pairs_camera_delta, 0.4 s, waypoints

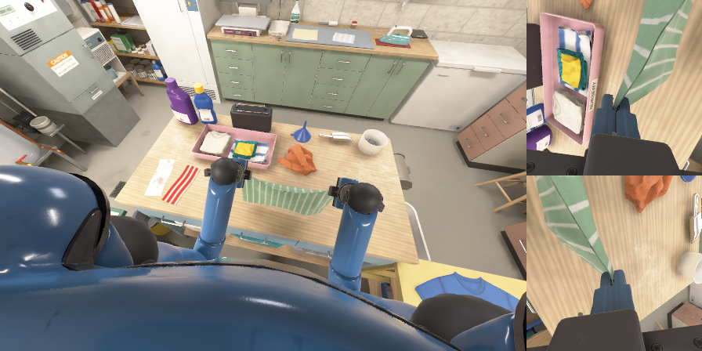R 266 59 644, 12 2 99, 20 -98 0, 2. L -75 -7 688, 11 2 99, -19 98 0, 5. Base. Camera 851, 0 -53 -85

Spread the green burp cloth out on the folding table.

R: position x=+7 y=-7 z=+25 rotation rx=-1.6 ry=-0.2 rz=-0.3 grip=-2 | L: position x=+1 y=-8 z=+25 rotation rx=-1.6 ry=-0.6 rz=+0.3 grip=-5 | base forward=+0 left=+0 turn_left=+0.0
